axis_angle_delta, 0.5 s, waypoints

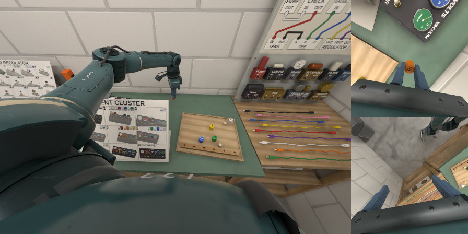R 314 -475 445, 0 0 -100, 0 100 0, 110. L 600 356 136, 1 0 -100, 73 68 1, 24. Base. Head 31 47. Camera 98 41 578, 58 35 -73, 52 -86 0

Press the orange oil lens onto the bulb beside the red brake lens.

right position: 0.0 0.0 0.0
left position: -8.4 17.2 0.5; rotation: 0.03 0.01 1.00 7.0; gripper: 0.0
base: 0.0 0.0 0.0
head: -0.1 -0.1
